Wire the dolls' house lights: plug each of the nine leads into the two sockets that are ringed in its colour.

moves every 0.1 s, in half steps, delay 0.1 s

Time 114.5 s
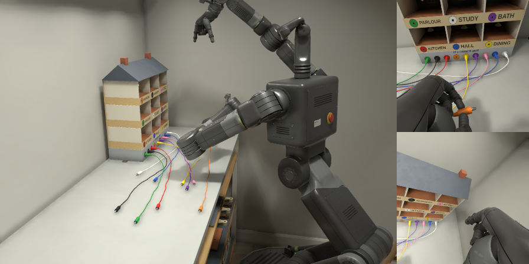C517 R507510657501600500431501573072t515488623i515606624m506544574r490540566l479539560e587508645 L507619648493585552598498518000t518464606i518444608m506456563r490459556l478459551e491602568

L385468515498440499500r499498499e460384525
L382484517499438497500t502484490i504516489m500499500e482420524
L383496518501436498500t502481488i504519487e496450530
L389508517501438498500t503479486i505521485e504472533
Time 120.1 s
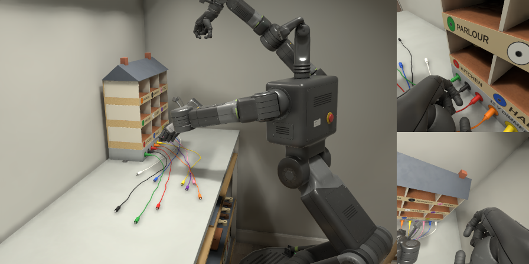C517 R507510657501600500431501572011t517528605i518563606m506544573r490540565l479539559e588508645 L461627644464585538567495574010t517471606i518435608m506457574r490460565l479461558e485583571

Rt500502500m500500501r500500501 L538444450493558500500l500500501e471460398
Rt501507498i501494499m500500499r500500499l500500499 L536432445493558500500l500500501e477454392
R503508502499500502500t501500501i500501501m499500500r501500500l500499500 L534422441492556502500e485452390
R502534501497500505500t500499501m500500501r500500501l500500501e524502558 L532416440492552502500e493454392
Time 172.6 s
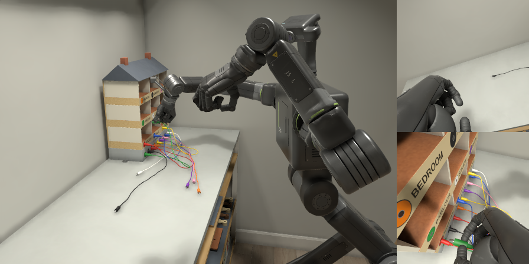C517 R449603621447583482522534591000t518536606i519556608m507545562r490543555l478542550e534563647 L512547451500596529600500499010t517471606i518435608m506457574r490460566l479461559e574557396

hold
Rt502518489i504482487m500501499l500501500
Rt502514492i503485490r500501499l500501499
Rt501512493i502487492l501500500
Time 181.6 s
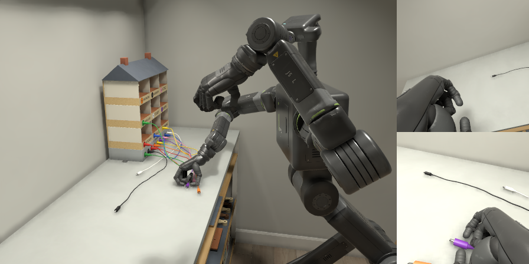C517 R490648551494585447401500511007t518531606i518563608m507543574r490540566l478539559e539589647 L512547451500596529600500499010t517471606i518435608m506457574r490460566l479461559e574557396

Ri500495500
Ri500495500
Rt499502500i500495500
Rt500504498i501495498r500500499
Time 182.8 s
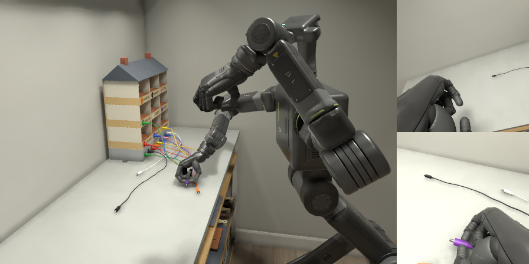C517 R489641551494585447401500511000t518536606i519556608m507543568r490540560l479540555e538584649 L512547451500596529600500499010t517471606i518435608m506457574r490460566l479461559e574557396

R502414561499512497500t501513493i503486492m500500497r500501497l500500498e540440546
R503428599498518496500m500500497l500501498
R503444619498520496500t501514492i503485491l500501498
R502458628499522495500t502517489i504483488m500501498r499501499
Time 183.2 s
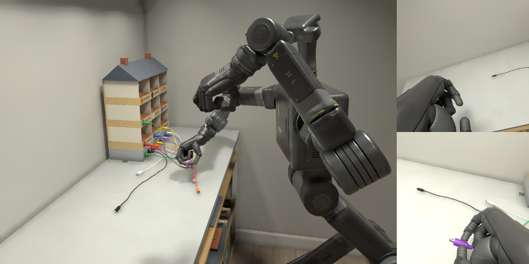C517 R490626564491585447402502520000t517536606i518556608m507543564r490541557l479541552e551574659 L512547451500596529600500499010t517471606i518435608m506457574r490460566l479461559e574557396

R503464631497522494500t502513492i503487491l500501499
R502464628497522494500m500502499r500501499
R504464629499522495500r500502499
R501464630499524495500i503487492
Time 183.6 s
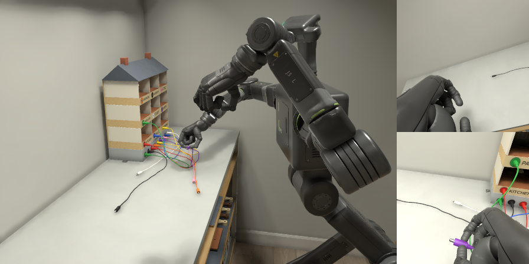C517 R490618590486584448406506535000t518535606i519556608m507545562r490542556l478542551e573568668 L512547451500596529600500499010t517471606i518435608m506457574r490460566l479461559e574557396

R502466628499524495500
R501466627498522496500
R501464630498522496500
R501464630499524495500
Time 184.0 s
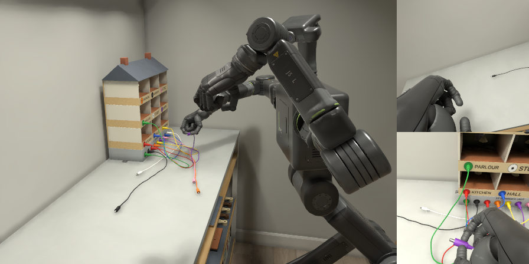C517 R490612616480584449413509549000t518535606i519556608m507546562r490543556l478542551e591565669 L512547451500596529600500499010t517471606i518435608m506457574r490460566l479461559e574557396

R501464630499524495500e548500500
R501466627499522495500e539504497
R501464630499522495500e527506497
R502466628499524495500
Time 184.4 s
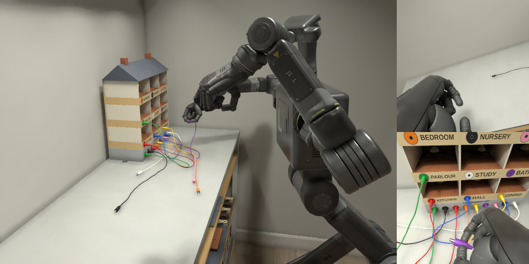C517 R491604645475584452424514563000t518535606i519556608m507546562r490543556l478542551e599565669 L513547451500596529600500499010t517471606i518435608m506457574r490460566l479461559e574557396

R500464629499526495500
R494468623497532494500
R485474614495542493500t501515492i503486491
R473486591492550493500
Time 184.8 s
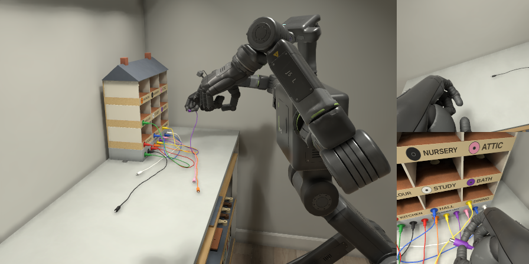C517 R490597670468584456440519578000t518535606i519556608m507546562r490543556l478542551e598565669 L513547451500596529600501499010t517471606i518435608m506457574r490460566l479461559e574557396

R464496562492556493500t502517490i504483489
R458504541491560495500t502520487i504481486
R456508525491560495500t503522485i505479484
R456510521490562494500
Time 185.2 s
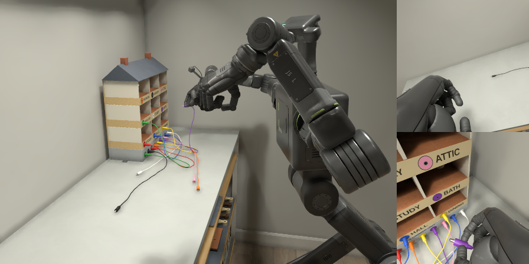C517 R482598681456582465475526593000t518536606i519556608m507546562r490543556l478542551e588565669 L512547451500596529600500499010t517471606i518435608m506457574r490460566l479461559e574557396

R454510520490560494500t502520488i504481487
R449512521491558495500t502515491i503485490m500500499r500501499l500500499e415496491
R439516522491552495500t502513493i503487492e406492483
R432520521493540496500m500499500
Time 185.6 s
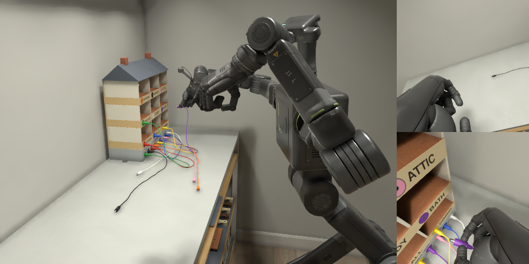C517 R471600686447582478514533593000t518535606i519556608m507546561r490544555l478542550e571564667 L512547451500596529600500499010t517471606i518435608m506457574r490460566l479461559e574557396

R435522516r500500501l500500501
R450518510500506500500
Rt502516490i504484489m500500501
R495500501i504485490
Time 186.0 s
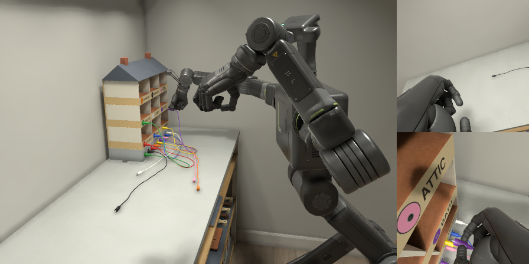C517 R461604688447583482522535591000t518535606i519556608m507545562r490544556l478542551e560564664 L512547451500596529600500499010t517471606i518435608m506457574r490460566l479461559e574557396

Rt502513493i503487492
Rl501500500
hold
hold
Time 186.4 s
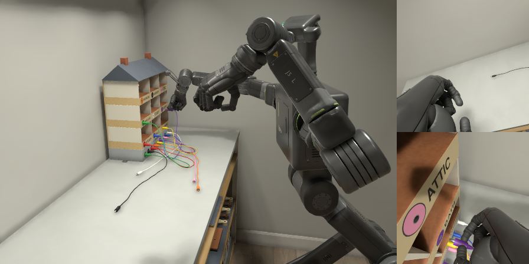C517 R461604689446582482522534591000t518535606i519556608m507545563r490544556l478542551e560564664 L512547451500596529600500499010t517471606i518435608m506457574r490460566l479461559e574557396

R491500499500498496500
R483500502500498493500
R478498501
R483498502
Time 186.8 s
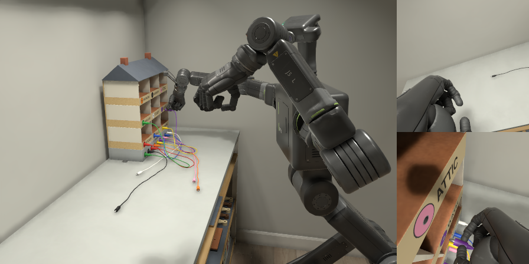C517 R458604689449584481522534591000t518535606i519556608m507545563r490544556l478542551e555564662 L512547451500596529600500499010t517471606i518435608m506457574r490460566l479461559e574557396

R486498501
R489498503
R493498500t501515491i503486491
Rt503518489i504483488
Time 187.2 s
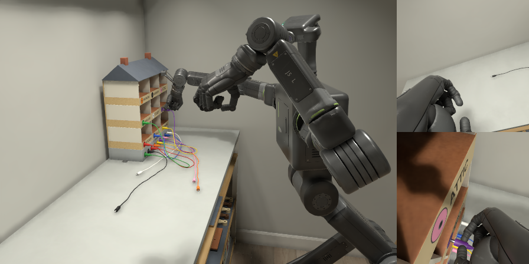C517 R457604689449584481522534591000t517535606i519556608m507545563r490544556l478542551e553564661 L512547451500596529600500499010t517471606i518435608m506457574r490460566l479461559e574557396

Rt503520487i504481486
R496498500500498500500t504522485i505479484
Rt504525483i506477482
Rt504527480i506475479
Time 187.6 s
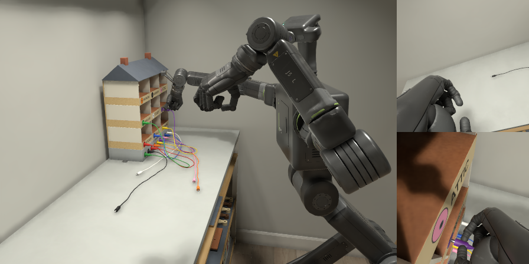C517 R457604689449584481522534592000t517536606i519556608m507545563r490544556l478542551e553564661 L512547451500596529600500499010t517471606i518435608m506457574r490460566l479461559e574557396

R497500501
R496498500501502503500
R494496499501506505500
R491496499502508508500
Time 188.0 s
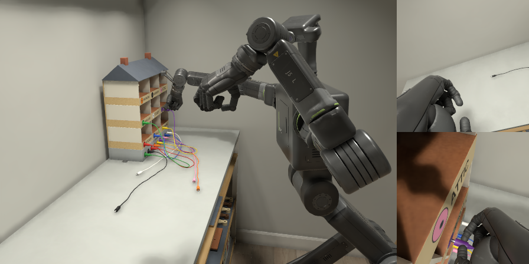C517 R456604689447583483523534591000t517536606i518556609m507545563r490544556l478542551e553564661 L512547451500596529600500499010t517471606i518435608m506457574r490460566l479461559e574557396

R487494499502508508500
R483494497500508507500
R480494498500506504500
R479494500
